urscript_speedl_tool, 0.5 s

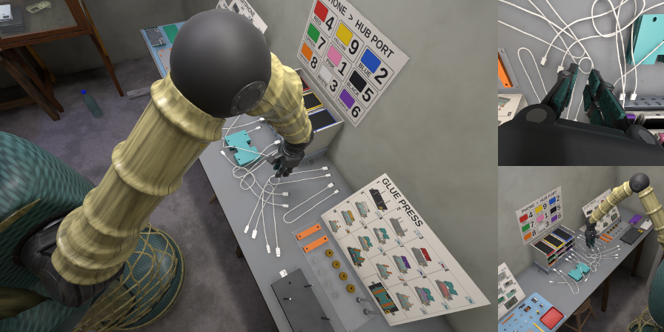R 205 815 435, -1 100 0, -16 0 99, 21. Base. Camera 943, 9 87 48, 100 -10 0

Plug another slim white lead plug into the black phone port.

speedl(in_tool([0.002, -0.174, 0.146, -0.02, 0.15, 0.47]), a=5)
rq_move(207)
set_base([0.000, 0.000, 0.000])
